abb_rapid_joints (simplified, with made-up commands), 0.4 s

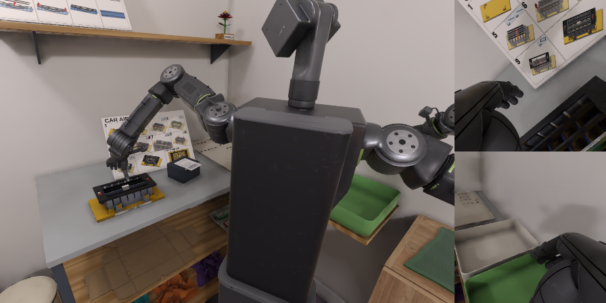R joints -40 68 66 140 106 -72 35, 325 -268 308, -11 51 -85, 98 18 -2, 81, tips 13 -10 103, 18 89 104, 3 90 105, -11 90 102, -24 88 86. L joints 121 51 102 114 -52 -62 -123, 73 646 107, -1 0 -100, -45 -89 0, 81, tips 12 24 96, 17 -104 95, 3 -102 98, -11 -104 94, -24 -101 75. Torso joints 731. Base. Camera -514 -53 578, 85 35 -40, 40 -92 4
T_ROB_R: MoveAbsJ [-39.8,68.0,65.7,140.2,106.1,-72.5,35.5], v10, fine, tool0;
T_ROB_R: g_MoveTo 80.6;
T_ROB_R: Set_thumb [12.6,-10.3,103.3];
T_ROB_R: Set_index [17.7,89.0,104.3];
T_ROB_R: Set_middle [3.3,89.5,105.3];
T_ROB_R: Set_ring [-10.5,89.9,102.2];
T_ROB_R: Set_little [-23.6,87.9,85.7];
T_ROB_L: MoveAbsJ [120.7,51.0,102.4,114.4,-51.9,-62.3,-123.2], v10, fine, tool0;
T_ROB_L: g_MoveTo 80.6;
T_ROB_L: Set_thumb [12.5,24.0,95.7];
T_ROB_L: Set_index [17.3,-103.6,95.3];
T_ROB_L: Set_middle [3.2,-102.5,97.7];
T_ROB_L: Set_ring [-10.6,-103.6,93.7];
T_ROB_L: Set_little [-24.4,-100.6,75.2];
Set_torso [731.0];
Set_base [0.0,0.0,0.0];

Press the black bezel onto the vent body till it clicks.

T_ROB_R: Set_thumb [12.5,-10.3,103.3];
T_ROB_R: Set_index [17.8,89.0,104.3];
T_ROB_R: Set_ring [-10.6,89.9,102.2];
T_ROB_L: MoveAbsJ [121.8,52.1,101.2,119.5,-49.8,-66.9,-128.7], v80, fine, tool0;
T_ROB_L: Set_thumb [12.5,16.9,99.7];
T_ROB_L: Set_index [17.3,-96.9,99.9];
T_ROB_L: Set_middle [3.2,-99.5,99.5];
T_ROB_L: Set_ring [-10.5,-98.1,98.0];
T_ROB_L: Set_little [-23.7,-94.7,80.7];
Set_base [-0.2,0.0,0.0];
